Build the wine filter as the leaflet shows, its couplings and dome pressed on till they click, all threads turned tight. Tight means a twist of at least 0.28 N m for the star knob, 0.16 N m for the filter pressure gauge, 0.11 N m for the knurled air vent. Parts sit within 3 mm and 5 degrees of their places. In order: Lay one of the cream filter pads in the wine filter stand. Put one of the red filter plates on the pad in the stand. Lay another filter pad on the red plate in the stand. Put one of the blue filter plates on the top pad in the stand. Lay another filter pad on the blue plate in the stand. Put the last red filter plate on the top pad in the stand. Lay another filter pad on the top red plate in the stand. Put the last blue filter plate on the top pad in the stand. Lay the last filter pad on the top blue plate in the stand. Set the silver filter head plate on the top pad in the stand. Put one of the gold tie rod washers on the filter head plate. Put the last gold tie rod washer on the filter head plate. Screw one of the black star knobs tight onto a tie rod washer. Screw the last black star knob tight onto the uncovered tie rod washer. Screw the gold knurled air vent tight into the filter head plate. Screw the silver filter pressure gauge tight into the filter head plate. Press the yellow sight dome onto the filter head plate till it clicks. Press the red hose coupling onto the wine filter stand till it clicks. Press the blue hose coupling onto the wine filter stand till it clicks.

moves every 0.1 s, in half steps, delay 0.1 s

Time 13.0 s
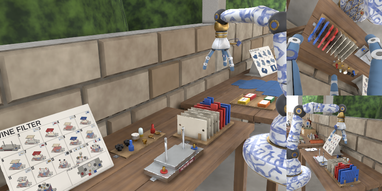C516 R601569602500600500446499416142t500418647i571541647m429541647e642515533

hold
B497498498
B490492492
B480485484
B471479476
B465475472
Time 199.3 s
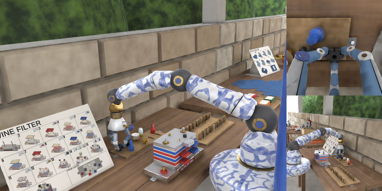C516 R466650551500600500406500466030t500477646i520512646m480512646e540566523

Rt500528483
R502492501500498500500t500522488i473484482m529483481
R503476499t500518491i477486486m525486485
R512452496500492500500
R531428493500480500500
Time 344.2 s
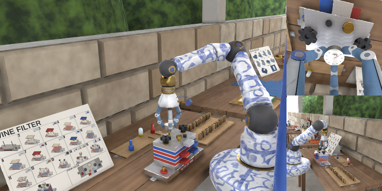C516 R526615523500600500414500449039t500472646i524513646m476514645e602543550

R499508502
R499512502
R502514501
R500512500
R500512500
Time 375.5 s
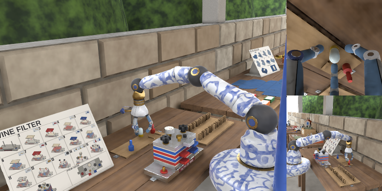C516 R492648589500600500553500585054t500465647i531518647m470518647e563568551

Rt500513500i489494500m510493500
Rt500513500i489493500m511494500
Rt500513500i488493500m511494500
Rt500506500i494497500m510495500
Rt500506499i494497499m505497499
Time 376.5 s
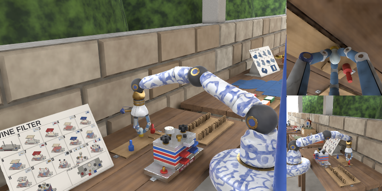C516 R492648589500600500553500585017t500485645i515509646m485509646e563568551

R504472495i466480472m533481474
R514454480m533480473
R528440461500498500500t500527483i465480471m534480472e542436493
R543434439500492500500t500528482i464479469m535479470e561418487
R558436424500488500500e571408478
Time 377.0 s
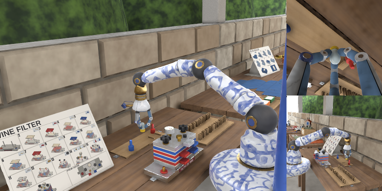C516 R497636582499600501551500586017t500486645i515509646m485509646e571556549

R564440413499484497500e571408465
R566442408499482497500e570414458
R566446408498480499500
R568446408496480499500
R568446408497480497500
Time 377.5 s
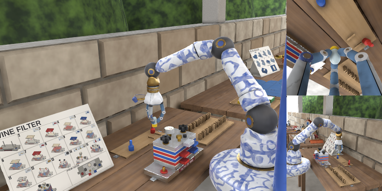C516 R514621559499600501537499593017t500486645i515509646m485509646e590533537

R566448408497480497500e561438427
R567448406496480499500e560442416
R565452409496480499500e555446403
R554468422499484497500e539458406
R542482437499488497500e524470415
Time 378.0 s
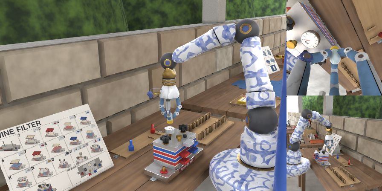C516 R530609536499600501520499598017t500486645i515509646m485509646e604518513

R536488445496490499500e517478418
R536496445496490499500e528486449
R542514437497492497500e549500502
R544526438498494499500e556508528
R530532456
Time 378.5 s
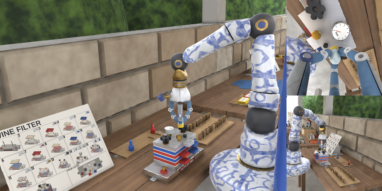C516 R541611521500600501513499599017t500486645i515509646m485509646e613516505

R513530477
hold
hold
R502500501
hold
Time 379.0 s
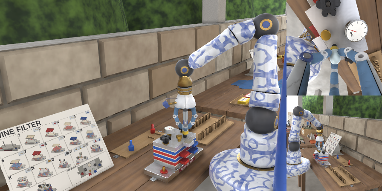C516 R542615518500600500513500599017t500486645i515509646m485509646e614516505

hold
R496504499
R494510498
R494516498
R500520500
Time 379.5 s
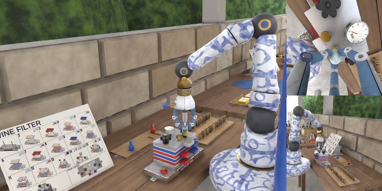C516 R542618518500600500513500599017t500486645i515509646m485509646e611515504

R500524500
R500522500
R500522500
R502524501
R502526501
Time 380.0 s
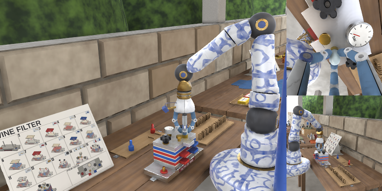C516 R541620518500600500513500599016t500486645i514508645m484509645e608514501

R502526501
R502526501
Rt500528482i466480473m536480473
hold
hold
